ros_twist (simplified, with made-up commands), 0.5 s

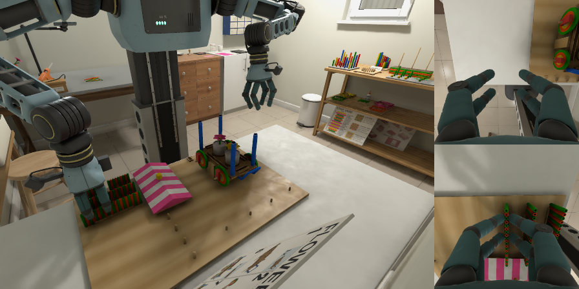R 377 -368 51, 0 0 -100, -100 1 0, 4, tips 19 -10 131, 19 11 131, -19 10 131, -19 -11 131. L 325 199 161, 17 -1 -99, -1 -100 0, 38, tips 19 27 131, 19 -27 131, -19 -27 131, -19 27 131. Base. Camera 829 -360 429, -69 51 -51, 59 80 0

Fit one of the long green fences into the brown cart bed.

right_twist: {linear: {x: -0.001, y: -0.001, z: 0.037}, angular: {x: 0.00, y: 0.00, z: 0.00}}
right_gripper: {position: 0.000}
right_thumb: {thumb_x: 0.000, thumb_y: 0.010, thumb_z: -0.007}
right_index: {index_x: 0.000, index_y: -0.016, index_z: -0.008}
right_middle: {middle_x: 0.000, middle_y: -0.019, middle_z: -0.010}
right_ring: {ring_x: 0.000, ring_y: 0.015, ring_z: -0.007}
left_twist: {linear: {x: 0.000, y: 0.000, z: 0.000}, angular: {x: 0.00, y: 0.00, z: 0.00}}
left_gripper: {position: 0.038}
left_thumb: {thumb_x: 0.000, thumb_y: 0.000, thumb_z: 0.000}
left_index: {index_x: 0.000, index_y: 0.000, index_z: 0.000}
left_middle: {middle_x: 0.000, middle_y: 0.000, middle_z: 0.000}
left_ring: {ring_x: 0.000, ring_y: 0.000, ring_z: 0.000}
cmd_vel: {linear: {x: 0.000, y: 0.000}, angular: {z: 0.000}}
